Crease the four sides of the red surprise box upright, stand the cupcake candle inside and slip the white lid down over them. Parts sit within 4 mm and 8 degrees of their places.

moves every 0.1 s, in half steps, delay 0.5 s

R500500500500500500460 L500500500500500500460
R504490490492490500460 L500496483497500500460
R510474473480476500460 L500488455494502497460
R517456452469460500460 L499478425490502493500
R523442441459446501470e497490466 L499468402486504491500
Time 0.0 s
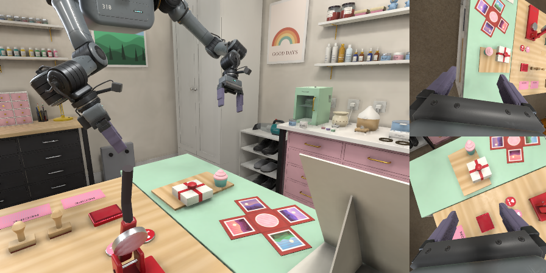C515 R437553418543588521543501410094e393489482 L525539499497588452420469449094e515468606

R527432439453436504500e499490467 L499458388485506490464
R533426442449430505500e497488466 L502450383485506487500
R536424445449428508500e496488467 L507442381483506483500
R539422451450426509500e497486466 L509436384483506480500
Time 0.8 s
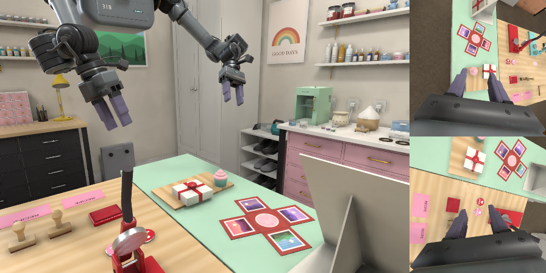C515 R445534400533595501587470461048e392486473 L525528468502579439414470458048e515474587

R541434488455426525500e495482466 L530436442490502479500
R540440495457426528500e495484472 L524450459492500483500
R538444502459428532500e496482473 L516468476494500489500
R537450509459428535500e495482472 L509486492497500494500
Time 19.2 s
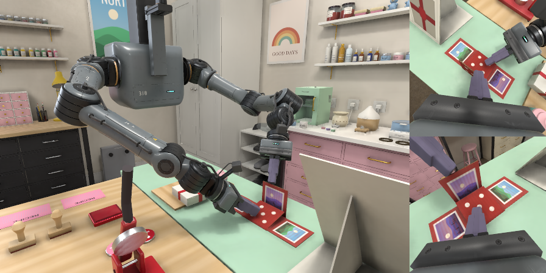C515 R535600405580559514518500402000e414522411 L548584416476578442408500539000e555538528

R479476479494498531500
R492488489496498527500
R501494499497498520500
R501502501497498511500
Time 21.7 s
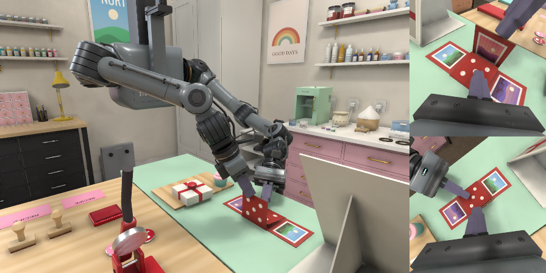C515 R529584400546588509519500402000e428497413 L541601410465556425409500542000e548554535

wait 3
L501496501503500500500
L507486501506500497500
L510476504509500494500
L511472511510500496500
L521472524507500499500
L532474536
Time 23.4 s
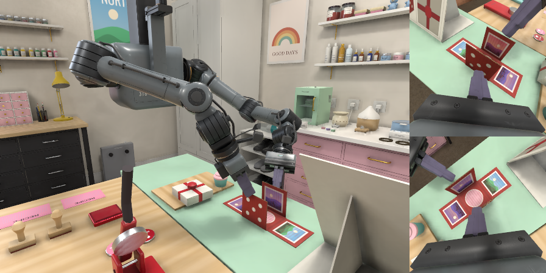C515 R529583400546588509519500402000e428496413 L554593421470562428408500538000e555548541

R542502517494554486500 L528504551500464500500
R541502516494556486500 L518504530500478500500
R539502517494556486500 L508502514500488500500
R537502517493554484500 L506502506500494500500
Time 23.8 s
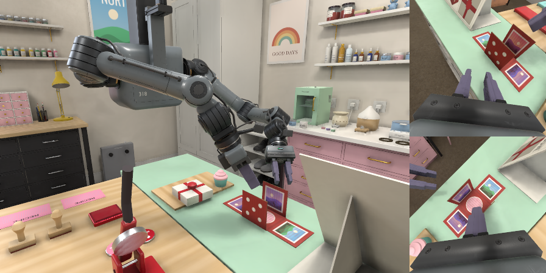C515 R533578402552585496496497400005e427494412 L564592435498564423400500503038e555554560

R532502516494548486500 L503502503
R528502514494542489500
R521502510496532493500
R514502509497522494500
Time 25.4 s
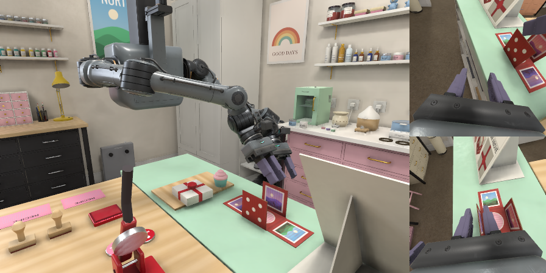C515 R551579410544571444421500438026e452506430 L570593445517564425403500477048e553556573

hold
R500500500500500500474
hold
hold
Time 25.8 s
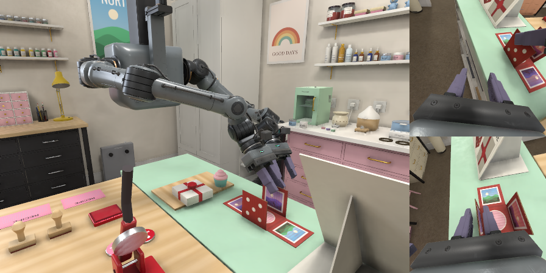C515 R551587410544571444421500438026e452510431 L570593445517564425403500477048e553556573

hold
hold
hold
hold
hold
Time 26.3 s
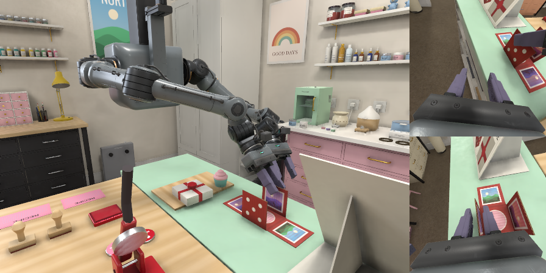C515 R551587410544571444421500438023e452511431 L570593445517564425403500477048e553556573

Le507490499
Le520474500
Le527462502
L500498500e528460500
Le527462499
R500500500 Le523466497
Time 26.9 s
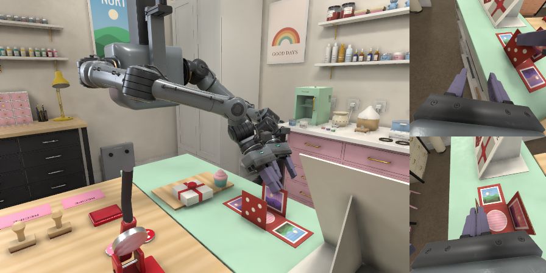C515 R551587410544571444421500438005e452511431 L570593445517564425403500477048e553556573

hold
hold
hold
R500496500
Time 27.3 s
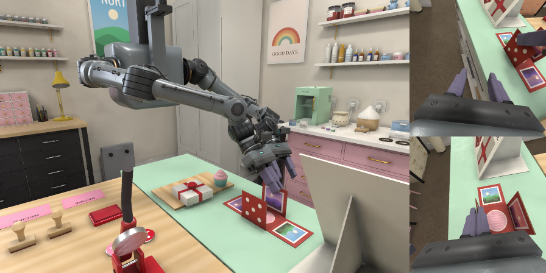C515 R551587410544571444421500438005e452510431 L570593445518564425403500477048e558548574

R501492501 L501500501501500499500
R497494506501488499500
R493498510500472500500 L500500500
R486500511500460500500
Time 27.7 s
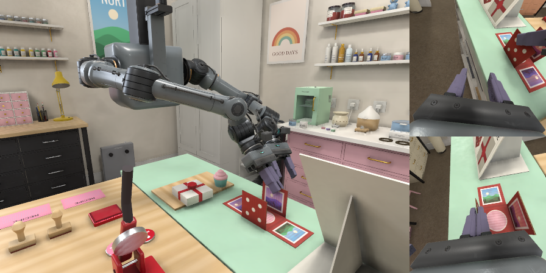C515 R551587410544571444421500438005e452510431 L570593445517564425403500477048e561544574

R481500515500452500500
R477500517500446500500
R472500517503442500500e434466453
R467500515503440500500
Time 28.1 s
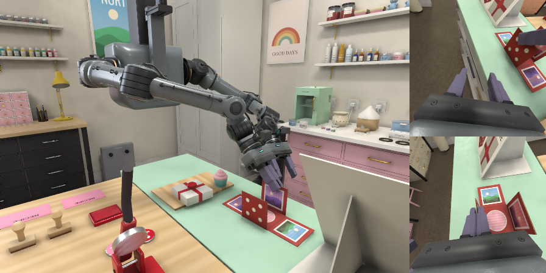C515 R551586411547571448426500433005e451509430 L570593446518564426403500477048e561544574

R463500514501438499500
R459500512500436500500
R458500508500436500500
R462500504501438499500
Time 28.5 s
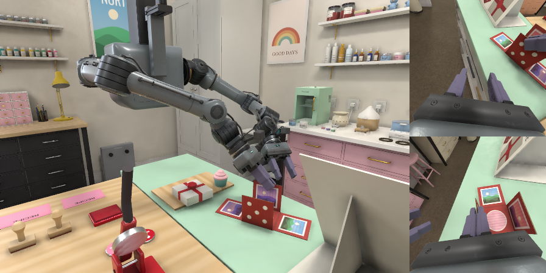C515 R547586414563571468455499410005e439504419 L570593445518564426403500477048e561544574

R465500501501440499500
R467498498501444501500e490504496
R473500496501450501500 L499500499
R479500496500458500500 L494498494499496501500
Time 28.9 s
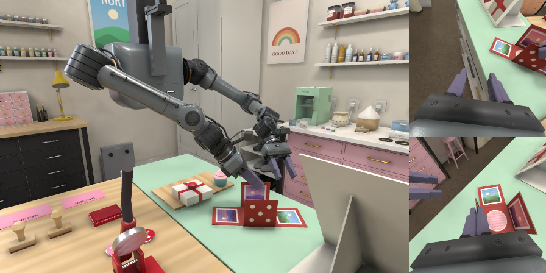C515 R538586417570571500501500400005e425499412 L569593445518564426403500477048e561544574

R486500497500466500500 L490496487499490501500
R493504499500480500500 L483496480499486501500
R499508499500494500513 L478496474499484501500
R499506499 L475496474499480501500
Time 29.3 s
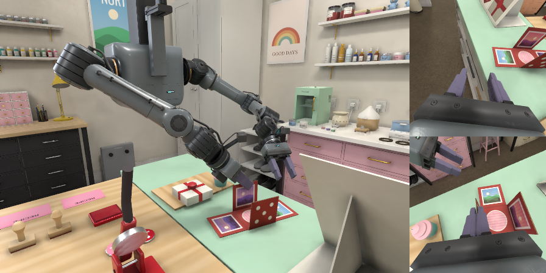C515 R530586417564571531544500410005e420498409 L569593445518564426403500477048e561544574

L473496473497478503500
R500490500 L473496470497478503500
R500476500 L473496470497478500500
R500462500 L473494470497478500500
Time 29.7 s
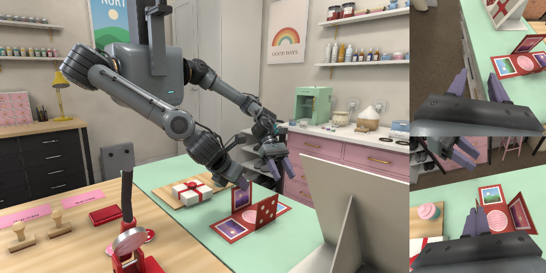C515 R528587417556571544562500421004e423499411 L567592442523564427405499469048e560546571

R499458499500504500531 L473496473499478501500
R493470487501526499500 L476496476499480501500
R486486477501548496500 L480496477497484500500
R482492473501556496500 L485498484497488500500
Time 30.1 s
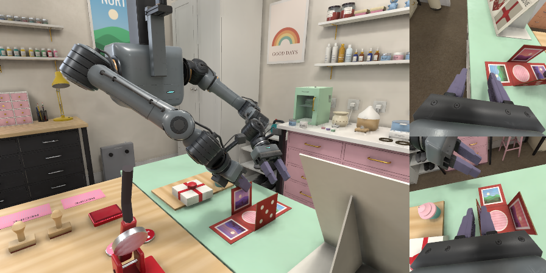C515 R528586417556571544561500421017e423499411 L561592436534563430411497454048e557551563

R480494472501558496500 L490498493499492501500
R482496470501558493500 L497498494
R482498470501558493500 L499500496500498500500
R479500470501558496500e476508496 L497500497
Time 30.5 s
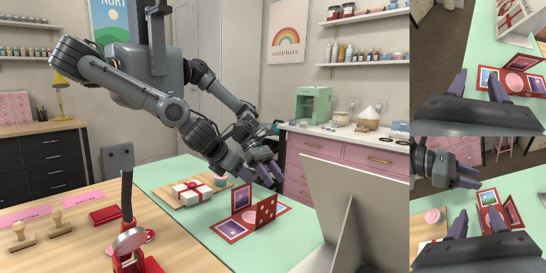C515 R527579415562570536550500413048e418494409 L556590430544562435420495441048e553555554

R478500469501558496500e484504498
R476500467500558494500e496508499
R475504469500558494500e506510500
R476506470500558494500
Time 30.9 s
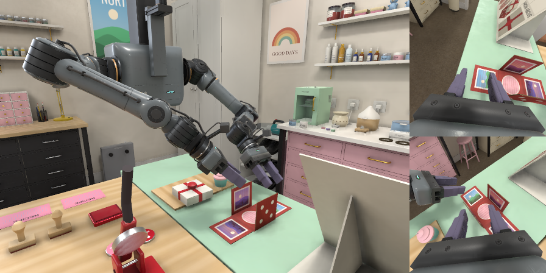C515 R522577408574567505507500400048e404496406 L554590428547562437423494437048e551556550

R475512472501560496500
R476516473501560496500
R478518477501554496500
R482522481500536497500
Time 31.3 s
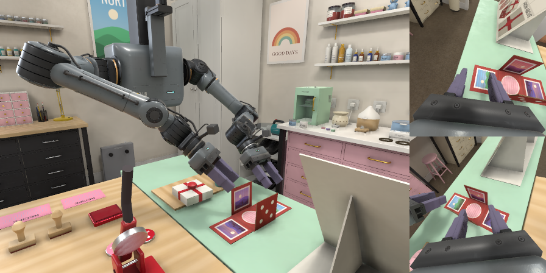C515 R517577401572564473463502407048e400497405 L554590428547562437423494436048e551556549

R485524484500516500500
R485528487500506500500
R487526487
R492524491
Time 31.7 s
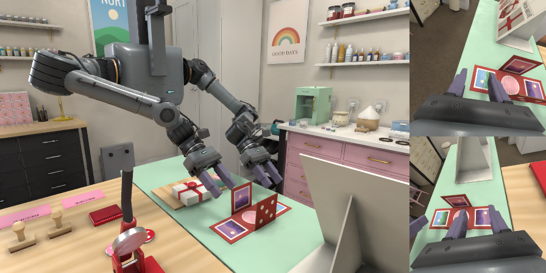C515 R511580395556562445427505432048e406502406 L554590428547562437423494436048e551556549

R492520494
R493516496
R497510497
R499506499
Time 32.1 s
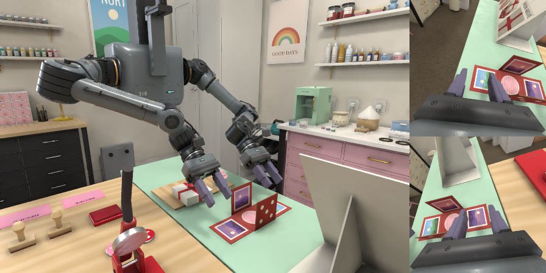C515 R508586392549561438419506442048e409507406 L554590427547562437423494436048e551556549

R499504499
hold
hold
hold
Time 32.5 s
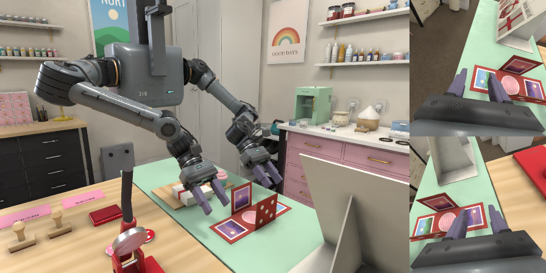C515 R506589391549561438419506442048e407509406 L554590428547562437423494436048e551556549

R504536501e517510506 L497536494
R507568501500502500500e530526510 L496568487500502500500
R504556504e524526510 L496556490
R504528504 L497526497
R504512501500500500500 L496514499
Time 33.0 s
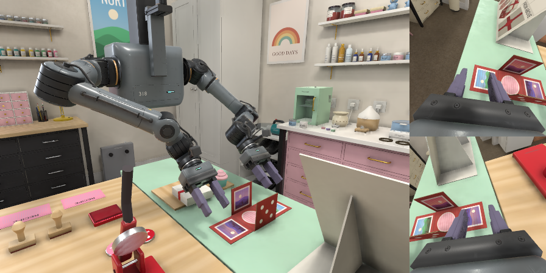C515 R506590391549561438419506442048e407509406 L554590428547562437423494436048e551556549

R501510501 L497510497
R501510501 L497508497
R503508503 L497506497
R507506507 L493504496
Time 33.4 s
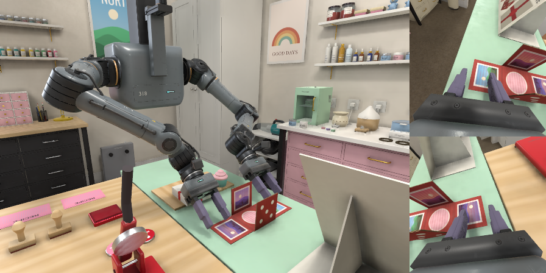C515 R507600391548562438418506443048e412513408 L553600426547562437423494437048e551555547

R514504511 L486504491
R517504514 L483504489
R517504514 L483504489
R514498511 L486500491
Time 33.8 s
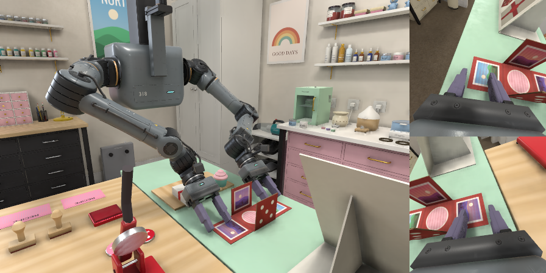C515 R508603391548561438418506443048e413514408 L552603425547562437423494437049e551556546

R513494513 L487494493
R513486513 L487486493
R513478513 L486478491
R514474511 L485474490
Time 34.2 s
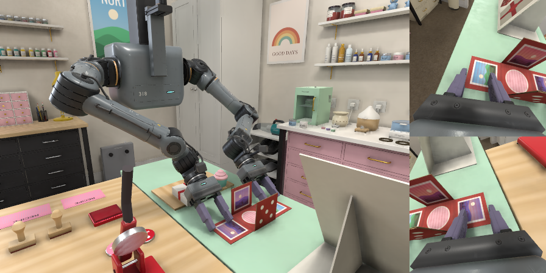C515 R509603392547561436418504443050e415515409 L551603424548562438423495436049e550556545

R514470511 L482472490
R514470514 L482474490
R514476514 L482478490
R507496510 L489494494
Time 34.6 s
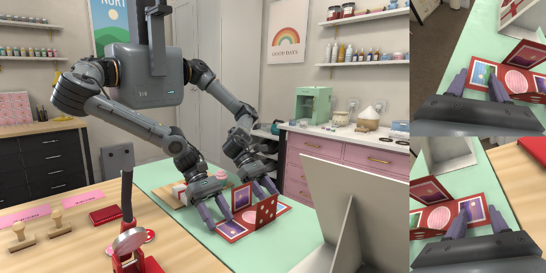C515 R509602392547561436418504444050e415515409 L551602424549562438423496436050e550556544

R500512503 L496512501
R496522501 L501522504
R493520499501496499460 L504520504499504501460
R489510486501490501460 L515510507501510501460
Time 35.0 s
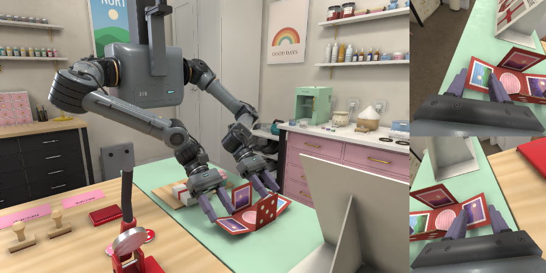C515 R510596393547561436418504443050e414514408 L550596423548562438423496436050e550555544

R483498472500484503460 L532500510503516500460
R481498463500480506500 L541500510504520499460
R479504464500480506461 L540504512506520497467
R480512469499482504500 L534512512506518497500
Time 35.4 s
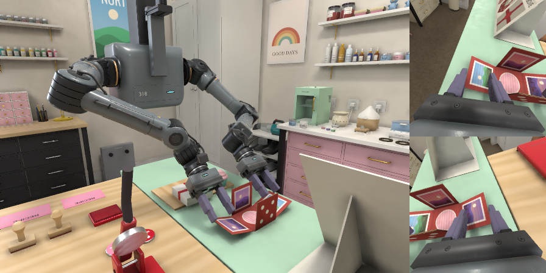C515 R510597393547561437418505443049e413514408 L551597424548562438423495437049e550555545

R485518476499486504500e470508496 L528518509504514499500
R492516486500492503500 L518516504503508500500
R496510493501496501500 L507510501500504500500
R499504499
